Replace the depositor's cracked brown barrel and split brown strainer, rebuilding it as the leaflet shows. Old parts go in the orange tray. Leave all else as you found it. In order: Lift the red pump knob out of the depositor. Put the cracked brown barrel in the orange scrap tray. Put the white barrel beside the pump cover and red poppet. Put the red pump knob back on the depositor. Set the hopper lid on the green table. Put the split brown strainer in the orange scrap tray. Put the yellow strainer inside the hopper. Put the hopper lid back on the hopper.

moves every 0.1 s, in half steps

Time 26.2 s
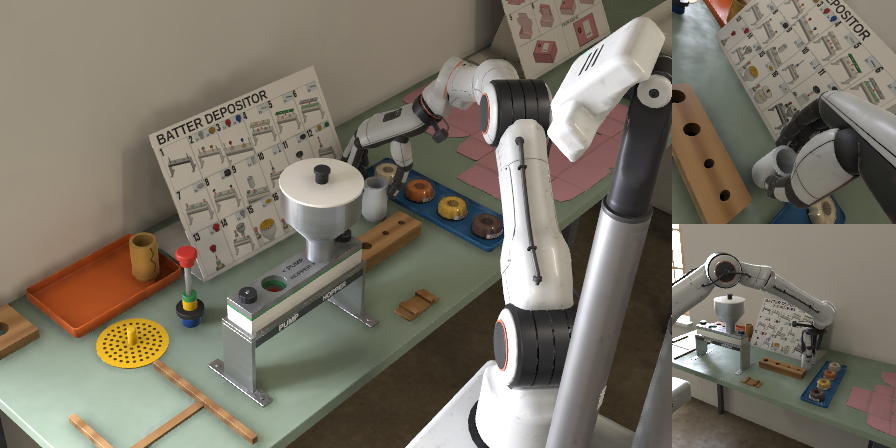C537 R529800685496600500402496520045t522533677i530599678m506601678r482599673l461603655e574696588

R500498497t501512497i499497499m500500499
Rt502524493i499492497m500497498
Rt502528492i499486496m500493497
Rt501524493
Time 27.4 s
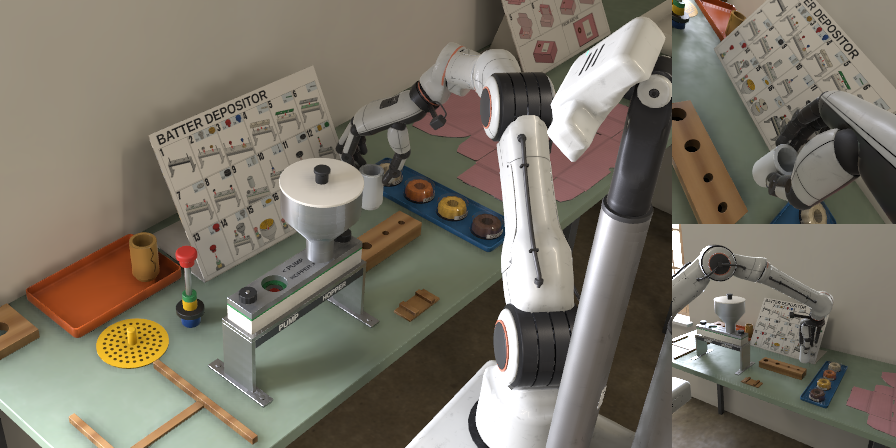C537 R526789681496600501402496520042t522537676i531600678m506602677r482596673l461599655e573691583

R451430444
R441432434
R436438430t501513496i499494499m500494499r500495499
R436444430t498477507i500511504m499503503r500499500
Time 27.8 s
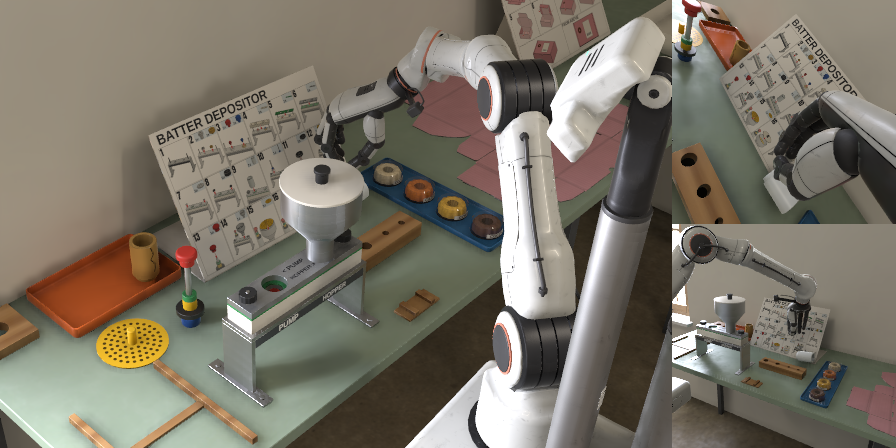C537 R513775668496600501402496521002t524563669i529583674m506591675r482594673l461599655e570679571

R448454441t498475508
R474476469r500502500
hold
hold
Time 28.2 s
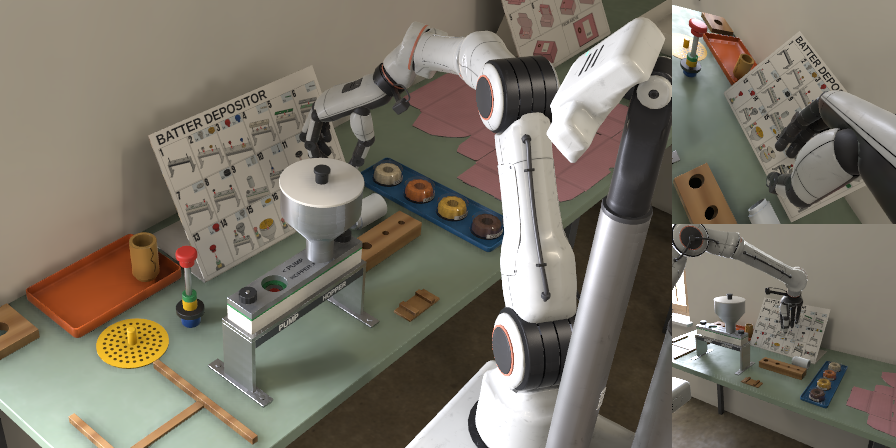C537 R508771662496600501402496520035t521538676i530595678m505595678r482596673l461599655e568675564

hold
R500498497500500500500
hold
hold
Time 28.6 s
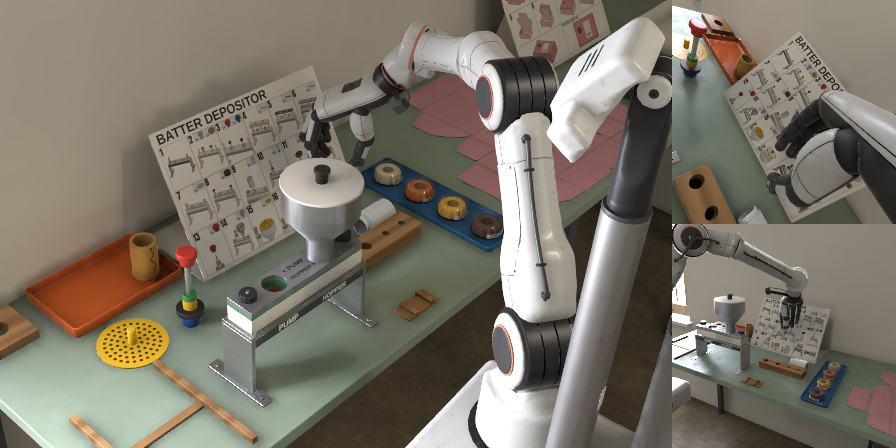C537 R508771662496600501402496520035t521538676i530595678m505595678r482596673l461599655e568675564

hold
Rt500496501i500506502m501497498
Rt500482503i498522504m501481485r501490495l501495498
Rt500463502i495534502m502470461r502468471l506474487
Rt500458499i493543497m502470445r503460440l509459464
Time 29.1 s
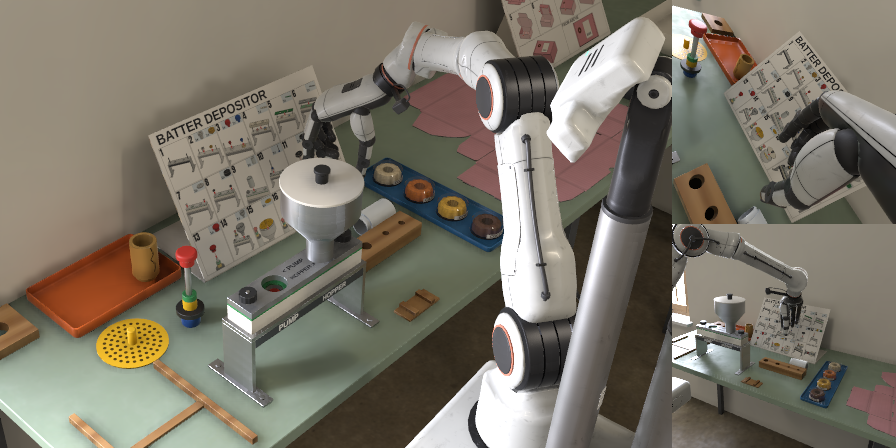C537 R508771662496600501402496520063t521512680i526623681m507569649r483571654l465581647e568675564

Rt501469497i494529496m502489450r503476438l508464441
Rt500480496i496518496m501498473r501494455l503483449
Rm501499489r500501484l500498469
Rm500499494l500501489
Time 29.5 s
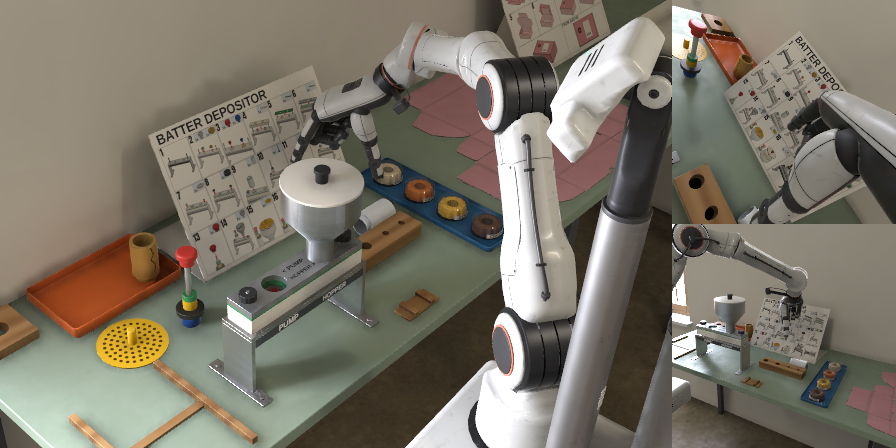C537 R508771662496600501402496520098t521485675i521648676m509561610r486556598l469555588e568675564

Rm500500495r500500497l500501496
Rr500501496l501501498
Rr500501496
R503500500500502500500t500503501i500489502
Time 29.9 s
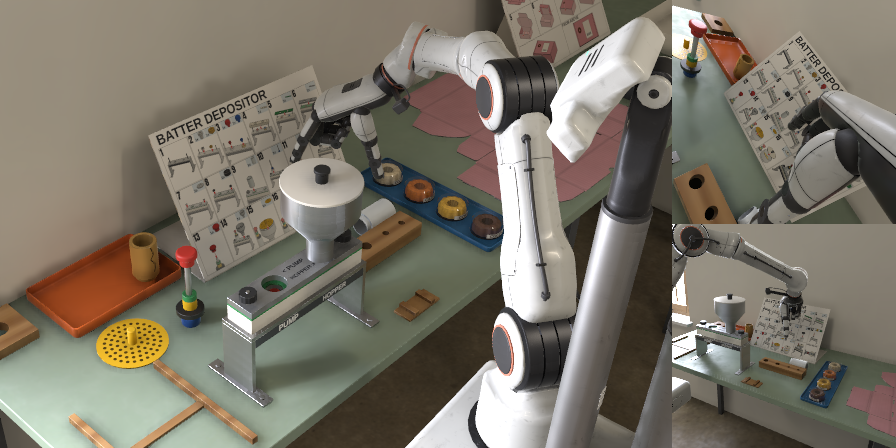C537 R508771662496600501402496521099t521484675i521648676m508562606r486557595l470556585e568675564

R509506505500506497500t500509501i500484502
R515516513499510492500t500511501i500483501
R523528523496516486500t500512500i500487500
R527536529495522485500t500511500i500488500
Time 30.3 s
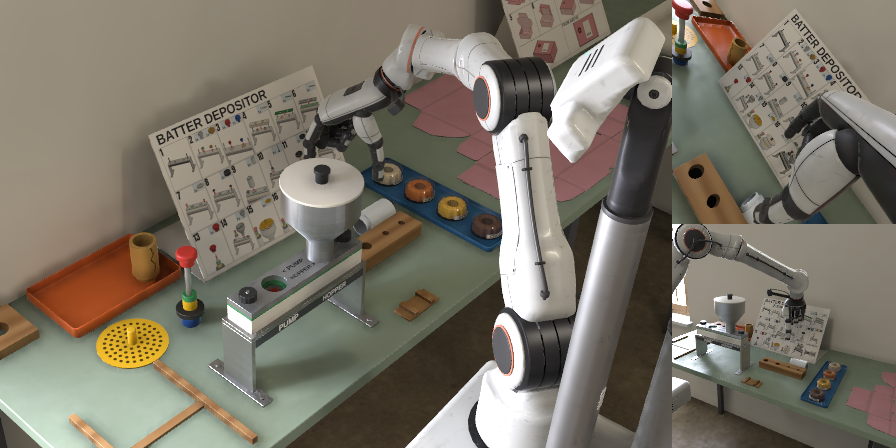C537 R512776666504600498405504530075t521498676i521627678m508562606r486557594l470556585e567676566

R530542532495526482500t500512500i500487500
R532542533495526482500t500513500i500487500
R532542536495526482500t500512500i500489500
R534542538492526482500t500511500i500495500
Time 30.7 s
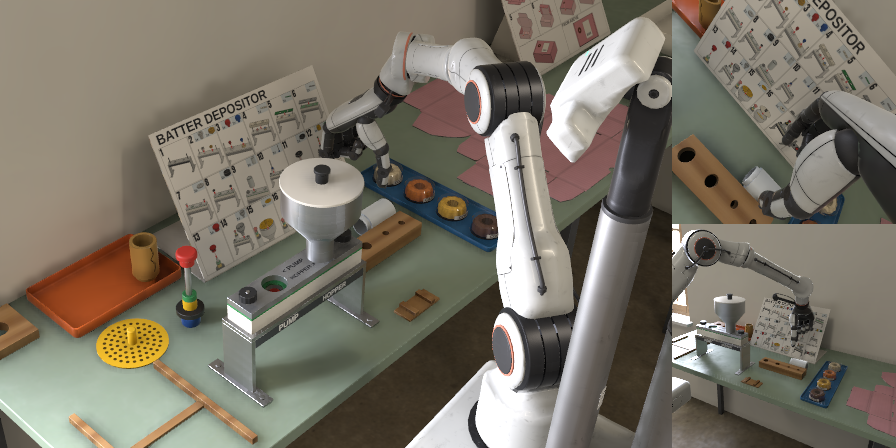C537 R520786673516598490414519547052t521513677i521611678m508562606r486557594l470556585e566681572

R534544538492526482500t500511500i500496500
R534544538492526482500t500501500
R532540533492524485500t501507500i501488499m500500497r500501497l500500498
R529536531493522486500t500502500i500499500m500500499r500500499l500500499
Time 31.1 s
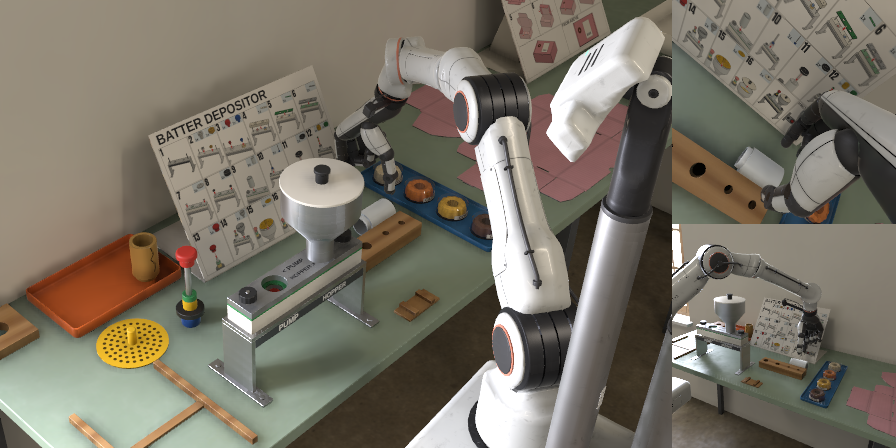C537 R527796681524595478427533560041t522521677i522604678m509562604r486557593l470556584e563691582

R523526523494516489500t500505500i500502500
R515516513495512493500m500500502r500500501l500500501
R508506507r500500501
hold
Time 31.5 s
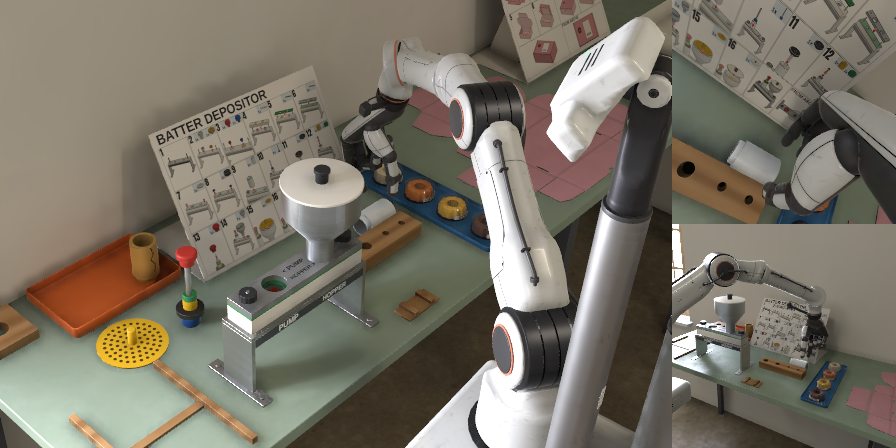C537 R530799684526593473433537564040t522524677i522609678m509562606r486557594l469556585e563697586

hold
R501508496501496498500
R502518494501494498500
R505528491501496498500
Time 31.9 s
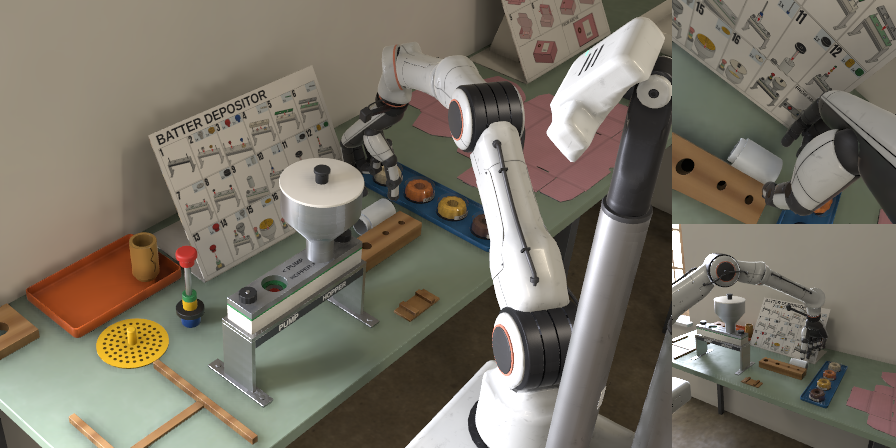C537 R530802683528593475432538563040t522524677i522609678m509562606r486557594l469556585e563697587

R509530489
R509530489
R508526491
R507520492
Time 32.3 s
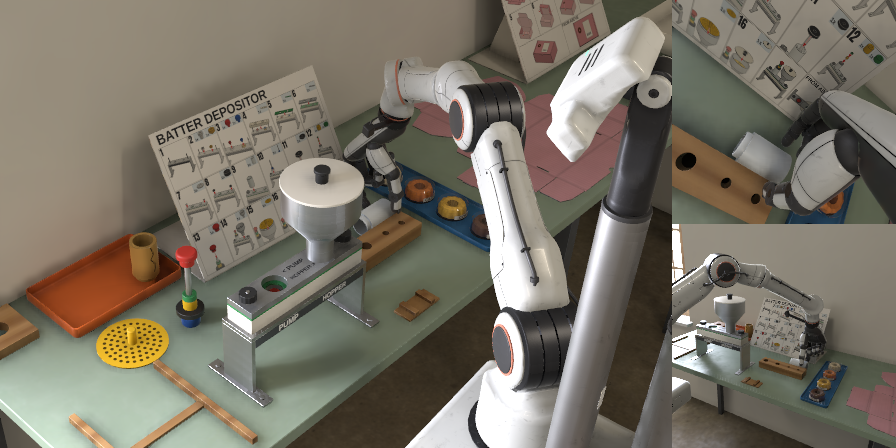C537 R532809682528593475432538563040t522524677i522609678m509562606r486557594l469556585e563698587

R505514494
R504508495
R504504495
hold
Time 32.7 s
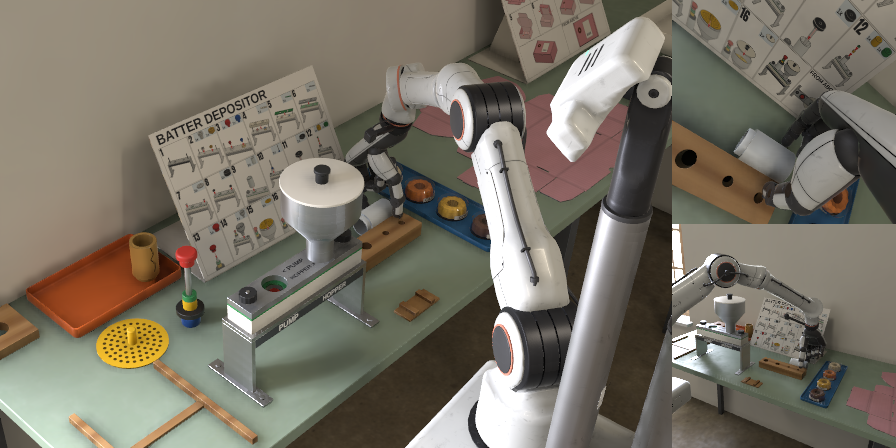C537 R533811681528593475432538563040t522524677i522609678m509562606r486557594l469556585e563698587

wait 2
Rt500506500i500495500
Rt500512500i500489500
Rt500513500i500489500
Rt500511500i500489500
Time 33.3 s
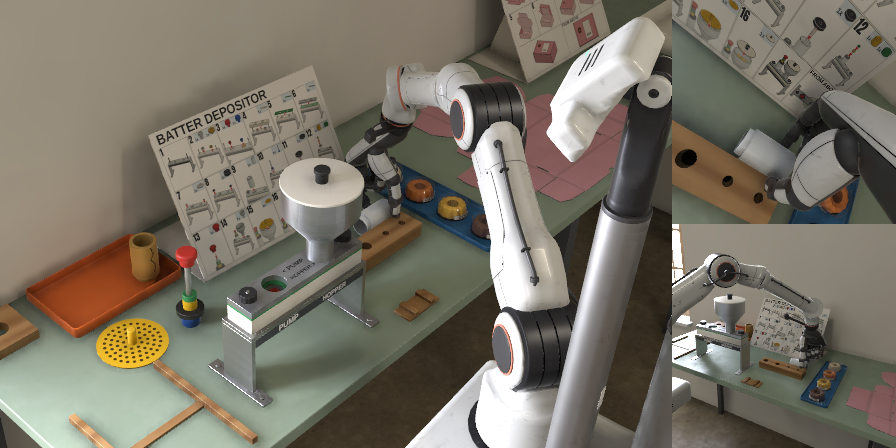C537 R533811681528593475432538563028t522533677i522602678m509562606r486557594l469556585e563698587

Rt500500499i500499499m500500499r500500499
Rt500504498i500495498m500500496r500501496l501500497
Rm500499495r500500496l501501496
Rt500507499i500493499m500500495r500500496
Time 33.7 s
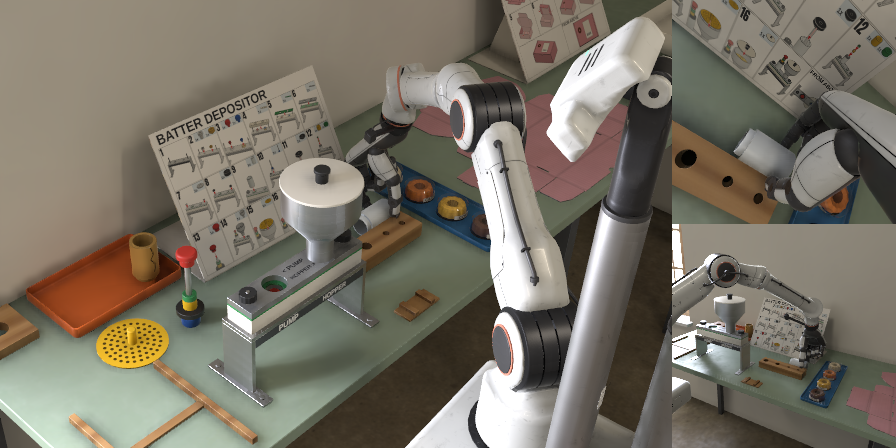C537 R533811681528593475432538563027t521533676i521601677m509562602r486557591l470556582e563698587

Rm500500495r500500496l501501496
Rm500500496r500500496
Rm500500496r500501496l500501497
R497486500505500504500t500505499i501495499m500500496r500501496l500501497
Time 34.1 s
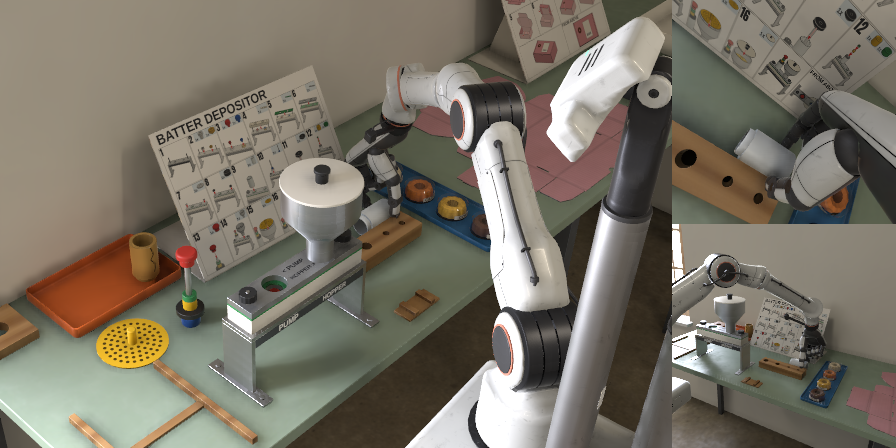C537 R533811681528593475432538563027t521533676i521601678m509562596r486557586l470557578e563698587

R493470502512500513500t500504500i501495500m500501497l500501497
R489456501518500519500i501496500r499502498
R487456497520500523500t500503500m500501501r499501500l501499500
R484458494521500524500i500497499m500500502r500501502l501499502
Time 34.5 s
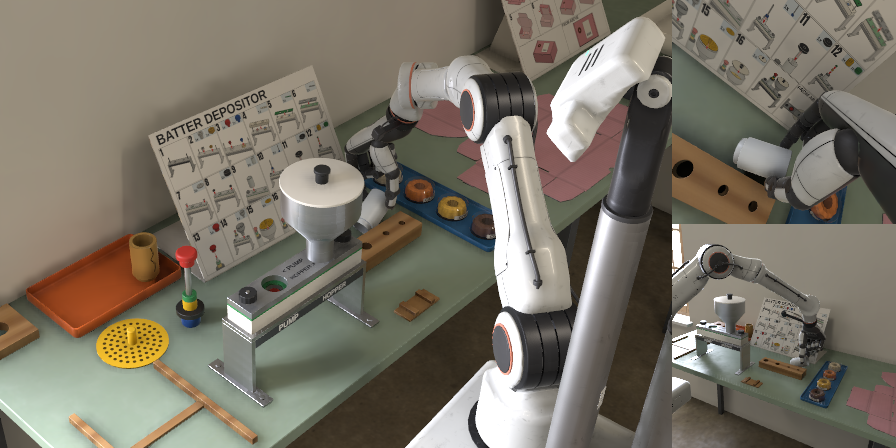C537 R530804682516598486428521566027t521533677i522601678m509563594r486559583l469558575e566689581

R485462492520500523500r500500502
R484466491518500519500m500500502r500500502l500499502
R484472488514500515500m500500502
R481474486508500509500r500500501
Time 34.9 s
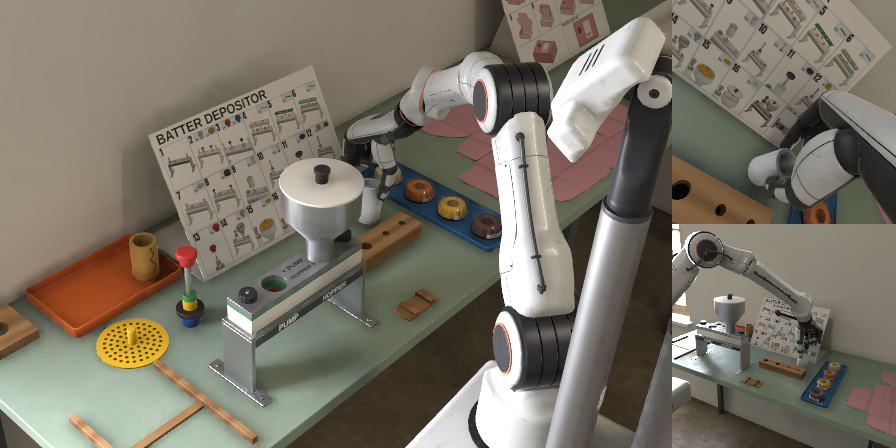C537 R525797682503600500426502568027t521533677i521600678m509562596r486559586l469557578e569682574

R479478484m500500502r500500501l501500501
R478484483i500498500
R477490480m500500501r500500501
R485494484t500501500i500501501m500500508r500499507l500499506
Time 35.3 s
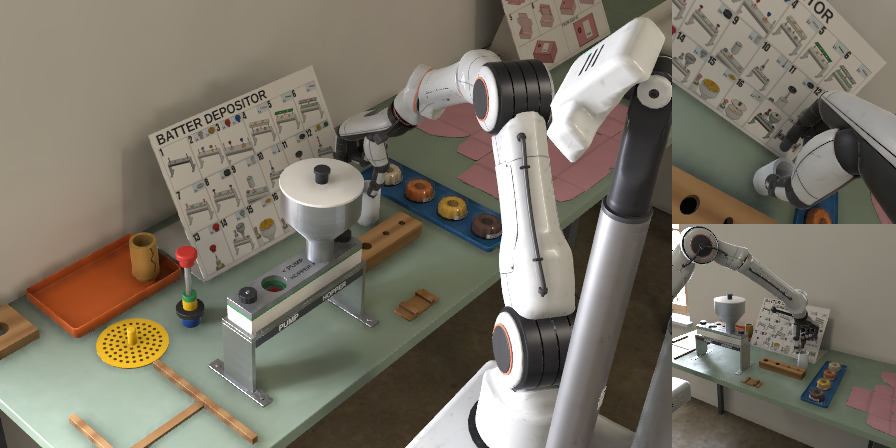C537 R520794678501600501426500568023t521536676i522598677m509562598r486558587l470557579e568679570

R494496492t500504500i500498501
Ri500497500
Rt500504500i500494500
Rt500501500i500497500l501500500
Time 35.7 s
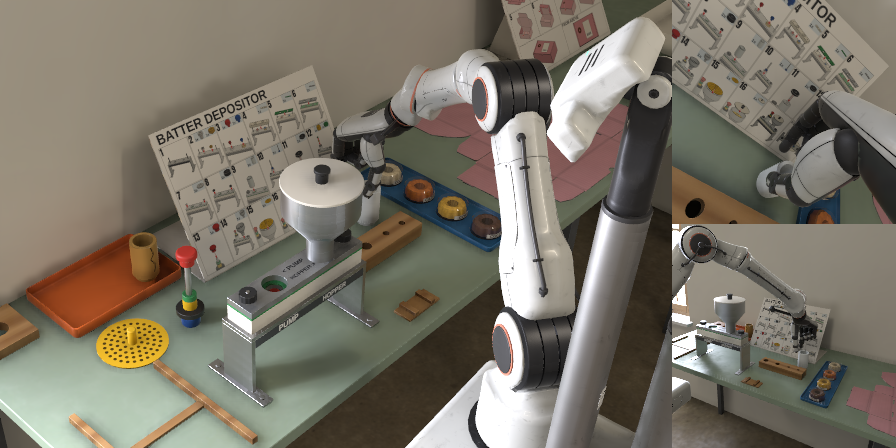C537 R519793678501600500426500568018t521539676i522596678m509562605r486557593l469556584e568679570

Rt500499500i499500500
Rt499500500i500498500
Rt500502499i500496499m500500498r500500498l500500498
R501494498t499500500i500499500m500499500r500499500l500500501
R501482498t500502500i500497500m500500498r500500499l500500499
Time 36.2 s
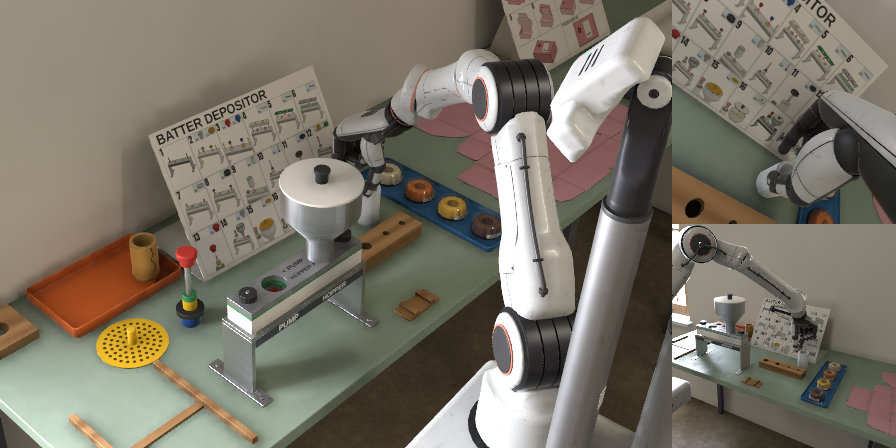C537 R520793678501600500426501568015t521540676i522593678m509562605r486557593l470556584e568679570

R506472500502498501500i500499500r500500499
R519472506503490503500t501496500i500504500m500500499r500500499
R529478509502486504500t500486500i499513500m500500501r500500501l500500501
R529484509500488506500t500482500i499517500m500500502r500500502
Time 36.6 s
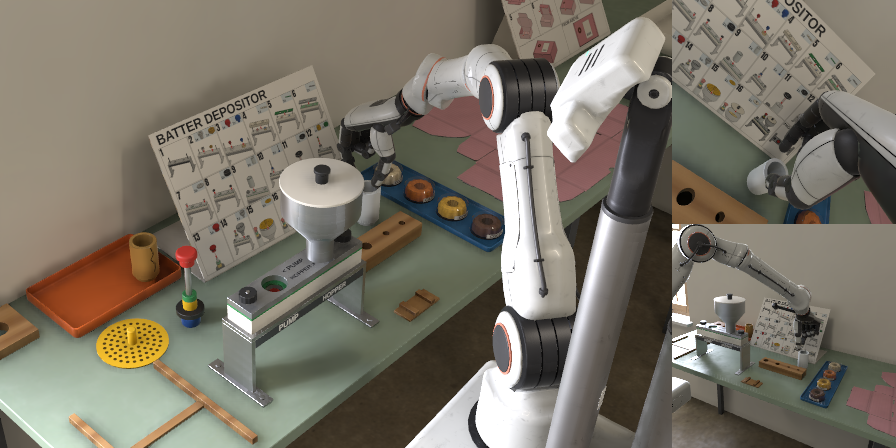C537 R523788679499600502422498563022t521536676i522597678m509562604r486557592l470556583e570678570

R522490509502490504500
R510494504i500506500
Ri500502500l501500500
hold
hold
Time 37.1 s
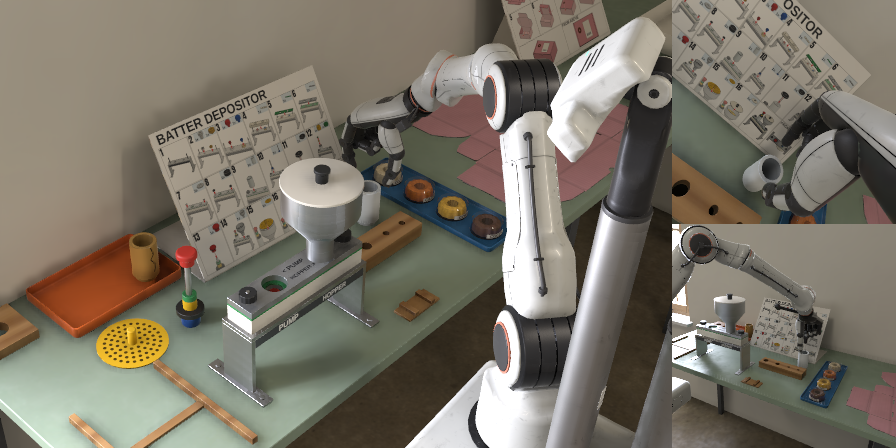C537 R525787681497600502420496560042t521523676i521610678m509562605r486557594l470556584e572679571

Ri500501500
Rt500494501i501508501m499500509r500499503
Rt500482502i504516502m498510538r499497522l502495511
Rt501475501i506530500m497546564r497524563l500504543
Rt501473499i506526499m498577559r492571574l494542567
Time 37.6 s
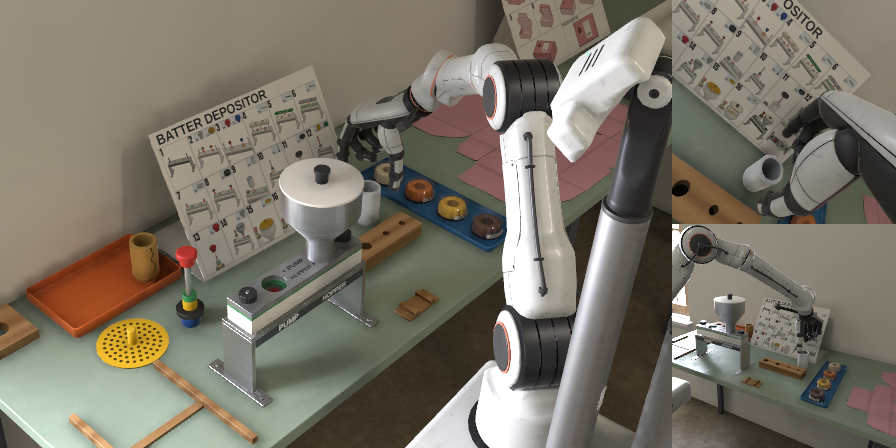C537 R525787681497600502420496560073t521506678i525628680m507573646r485555623l472551601e572679571

Rt500478497i503516498m499568532r497592551l489582552
Ri503509498m499544507r499569515l487581518
Rm500518500r502524499l496546495
Rr501509498l500519492
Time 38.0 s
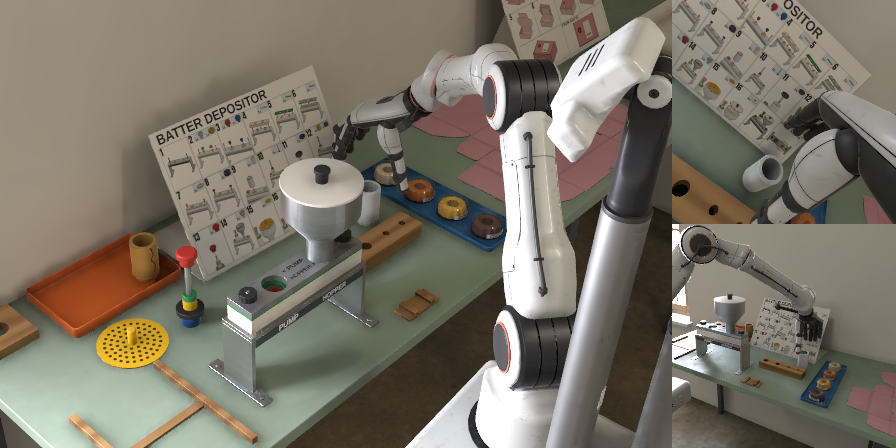C537 R525787681497600502420496560136t521484675i529646678m506646678r482646673l459638651e572679571

Rt500504501i500497500m500494500r500499499l502489504
Rt500510502i500490501m500489500r500494499l501491504
Rt500514501i500489500m500489500r500488500l500491504
Rt500513500m500489500r500488500l500496501
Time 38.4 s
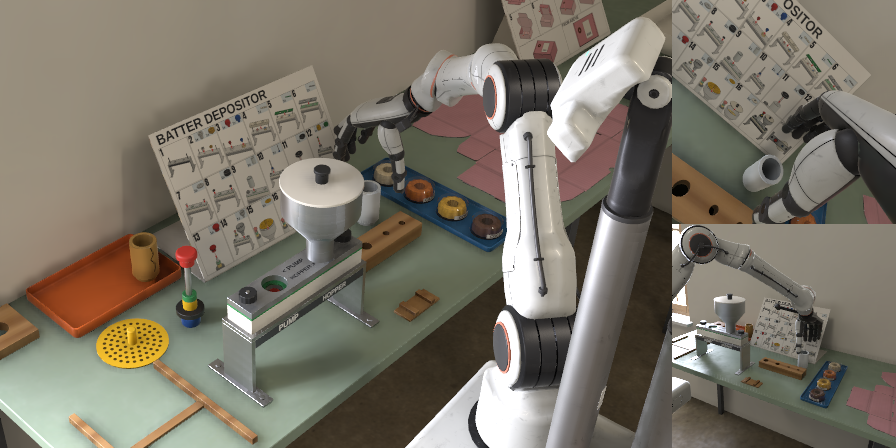C537 R525787681497600502420496560118t522497677i530635679m506637678r482638673l461629654e572679571

Rt500510500i500493499m500488500r500487500l500490501
Rt500511500i500489500m500488500r500488500l500488501
Rt500512500i500488500m500488500r500488500l500490500
Rt500511500i500488500m500488500r500488500l500497500
